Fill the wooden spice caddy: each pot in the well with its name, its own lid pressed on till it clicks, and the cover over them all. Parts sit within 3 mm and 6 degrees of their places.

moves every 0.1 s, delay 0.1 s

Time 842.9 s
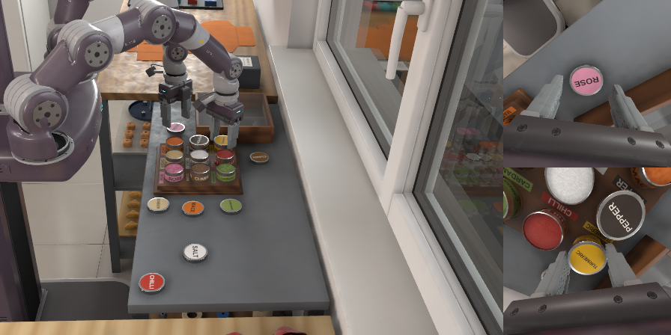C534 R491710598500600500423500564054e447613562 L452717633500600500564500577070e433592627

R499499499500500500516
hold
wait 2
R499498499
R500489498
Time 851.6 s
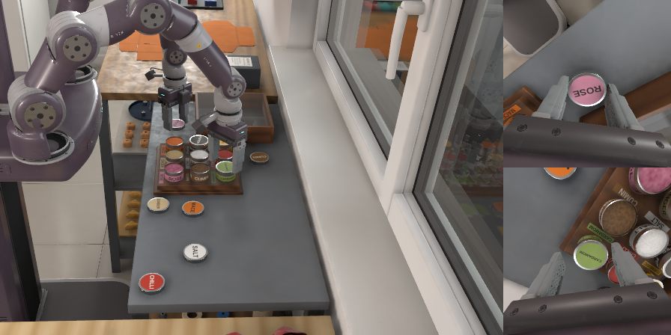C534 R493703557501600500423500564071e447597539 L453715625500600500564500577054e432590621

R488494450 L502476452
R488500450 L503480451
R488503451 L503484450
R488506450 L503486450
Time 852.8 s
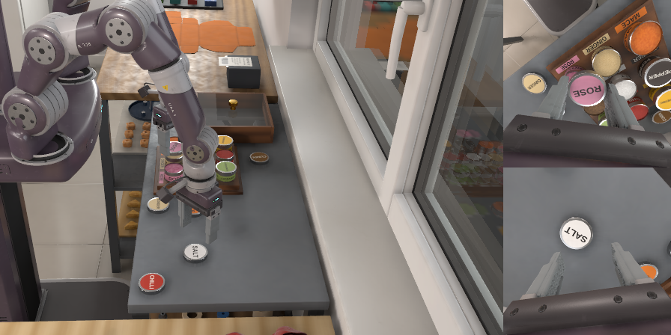C534 R480713496500600501423499564071e446596504 L458702564500600501564499577054e425587585

R497507489 L500506488
hold
hold
hold
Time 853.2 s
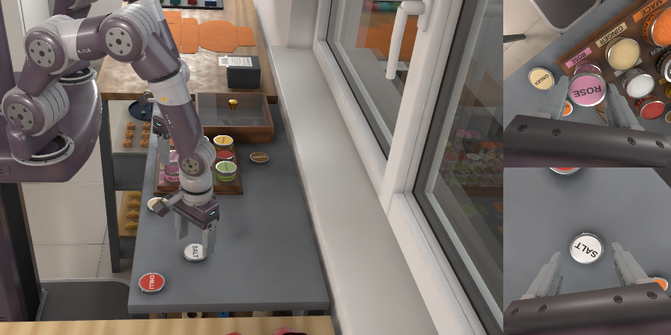C534 R479715493500600500423500564071e447597502 L459703561500600500564500577054e426588583

hold
L499500500
L499500502
hold
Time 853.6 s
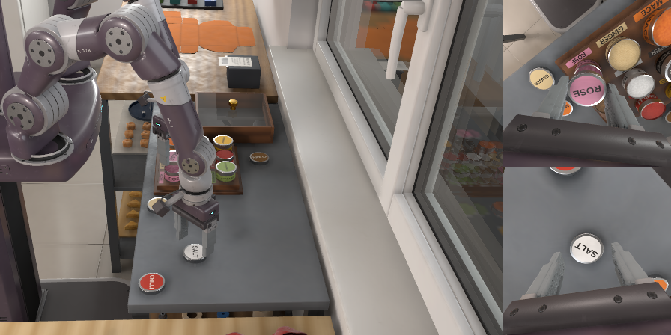C534 R479715493500600500423500564071e447597502 L459704561500600500564500577054e426588583

hold
hold
R499507500 L499508501
R499516499 L499516502
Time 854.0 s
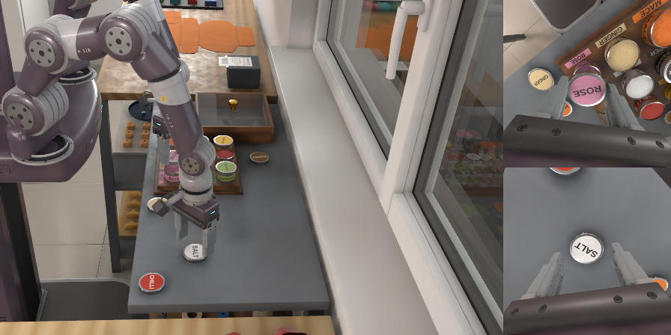C534 R479716493500600500423500564071e448598502 L458705561500600500564500577054e427589583

R499517500 L499517502
R499511501 L499513501
R498505501 L499511501
L499511501
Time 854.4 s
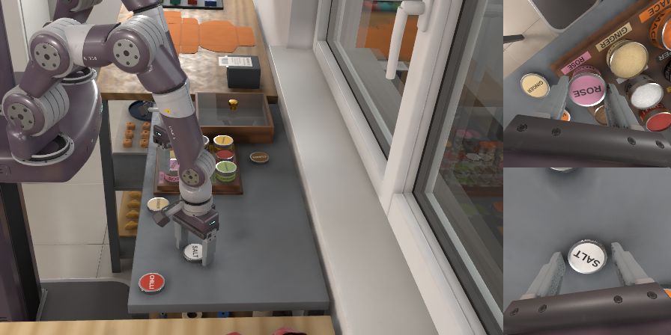C534 R479722493500600500423500564071e450602501 L458711561500600500564500577054e430593581

L499510501
L499512501
hold
L499509501500500500500
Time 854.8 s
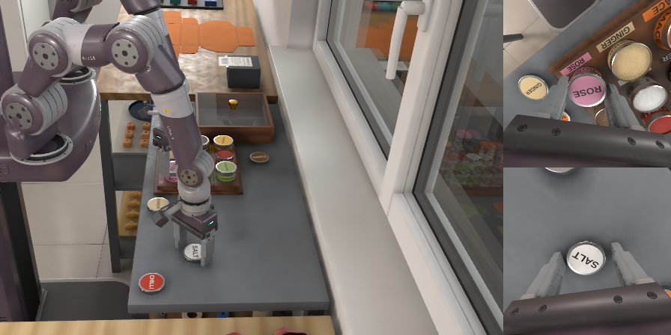C534 R479722493500600500423500564071e450603501 L458713561500600500564500577055e431594581

L499505501
L499501501
L499500501
hold
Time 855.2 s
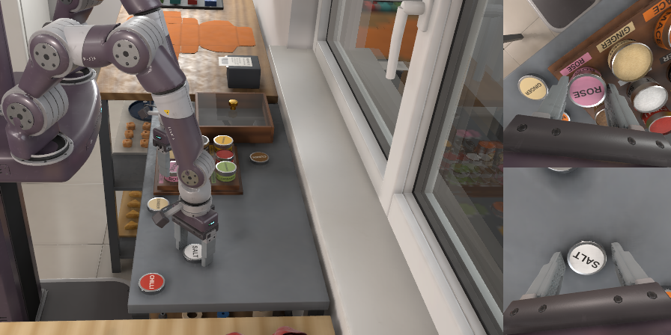C534 R479722493500600500423500564071e450603501 L458713561500600500564500577054e430594581

hold
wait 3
R500499502
hold
R499499501
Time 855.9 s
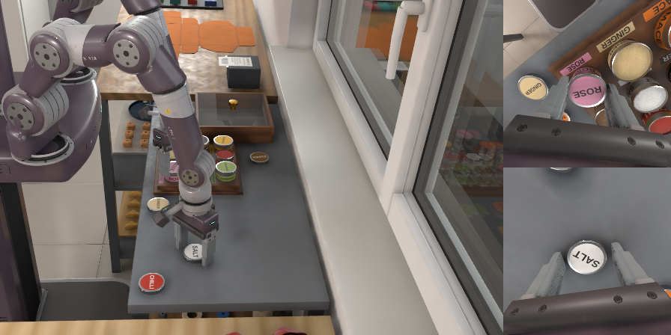C534 R479722493500600500423500564071e450602501 L458713561500600500564500577054e430594581

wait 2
R499499501500501500460 L499500501500500500516
R499499501500501500460
R499499500500500500460
R499499500500500500490
